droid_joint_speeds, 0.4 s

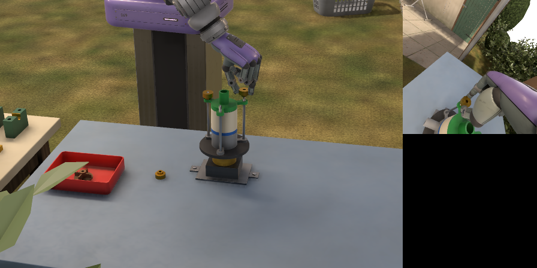R joints -33 91 120 33 -71 -61, 538 443 1013, -1 1 -100, 2 100 1, 2, tips 16 30 122, 16 62 122, 7 32 70, -8 29 64, -17 31 57. Torso joints 702. Base. Camera 1735 777 1561, -83 -30 -47, -33 94 -2

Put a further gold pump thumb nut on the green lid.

[0.00, -0.01, -0.002, 0.00, 0.01, 0.00, 1.00, 0.000, 0.000, 0.000, 0.000, 0.000, 0.000, 0.000, 0.000, 0.000, 0.000, 0.000, 0.000, 0.000, 0.000, 0.000, 0.000, 0.000, 0.000, 0.000]
